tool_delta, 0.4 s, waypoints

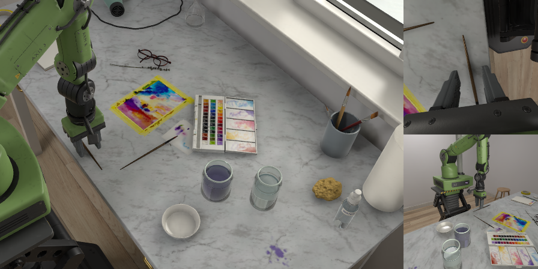R -243 1016 785, 0 100 0, -80 0 -60, 40. Camera 1050, 5 77 64, 100 -6 0

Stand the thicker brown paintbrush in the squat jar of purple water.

R499499523500500500500
